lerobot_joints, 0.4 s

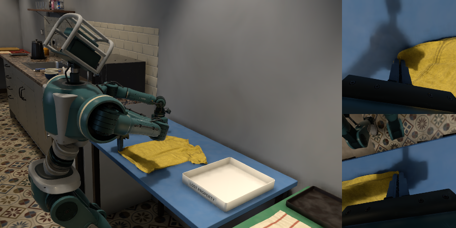R joints 69 -6 -91 93 68 -92 99, 305 125 815, 1 1 -100, -1 100 1, 3. L joints 83 20 -100 52 -88 77 32, 601 184 816, -1 1 -100, 0 -100 -1, 3. Torso joints 354. Base. Camera -413 -1198 1507, 59 74 -31, 79 -61 5
{"right_j1.pos": 68.5, "right_j2.pos": -6.3, "right_j3.pos": -91.2, "right_j4.pos": 93.2, "right_j5.pos": 68.4, "right_j6.pos": -92.1, "right_j7.pos": 99.0, "right_grip.pos": 3, "left_j1.pos": 83.4, "left_j2.pos": 20.5, "left_j3.pos": -99.9, "left_j4.pos": 52.2, "left_j5.pos": -87.9, "left_j6.pos": 77.4, "left_j7.pos": 31.9, "left_grip.pos": 3, "t1.pos": 354.4, "forward.pos": 0.0, "left.pos": 0.0, "turn_left.pos": 0.0}

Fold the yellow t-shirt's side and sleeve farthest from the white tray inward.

{"right_j1.pos": 68.5, "right_j2.pos": -6.2, "right_j3.pos": -91.2, "right_j4.pos": 93.3, "right_j5.pos": 68.4, "right_j6.pos": -92.1, "right_j7.pos": 99.0, "right_grip.pos": 4, "left_j1.pos": 83.6, "left_j2.pos": 20.5, "left_j3.pos": -99.9, "left_j4.pos": 52.6, "left_j5.pos": -87.9, "left_j6.pos": 77.5, "left_j7.pos": 32.3, "left_grip.pos": 4, "t1.pos": 354.1, "forward.pos": 0.0, "left.pos": 0.0, "turn_left.pos": 0.0}
